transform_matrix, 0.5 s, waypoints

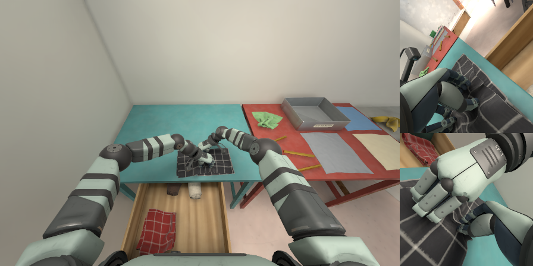R 574 -20 814, 1 1 -100, -10 99 0, 0, tips 12 31 106, 17 45 106, 3 42 106, -10 39 102. L 494 -33 818, 1 1 -100, -7 100 1, 32, tips 13 -17 104, 18 -62 105, 3 -62 105, -10 -62 102. Base. Head 0 48. Camera 134 0 1501, 67 0 -75, 0 -100 0
right matrix: -0.995 -0.102 0.011 0.574 -0.102 0.995 0.005 -0.020 -0.012 0.004 -1.000 0.814; gripper: 0.000; thumb: 0.012 0.031 0.106; index: 0.017 0.045 0.106; middle: 0.003 0.042 0.106; ring: -0.010 0.039 0.102
left matrix: -0.997 -0.071 0.014 0.494 -0.071 0.997 0.012 -0.033 -0.015 0.011 -1.000 0.818; gripper: 0.032; thumb: 0.013 -0.017 0.104; index: 0.018 -0.062 0.105; middle: 0.003 -0.062 0.105; ring: -0.010 -0.062 0.102
base: 0.000 0.000 0.000
head: 0.000 0.838

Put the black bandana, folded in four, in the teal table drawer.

right matrix: -0.995 -0.102 0.008 0.573 -0.102 0.995 0.003 -0.021 -0.008 0.002 -1.000 0.811; thumb: 0.014 0.054 0.097; index: 0.016 0.030 0.100; middle: 0.004 0.036 0.103
left matrix: -0.997 -0.071 0.013 0.494 -0.071 0.997 0.012 -0.033 -0.014 0.011 -1.000 0.829; thumb: 0.012 -0.017 0.104; ring: -0.011 -0.062 0.103
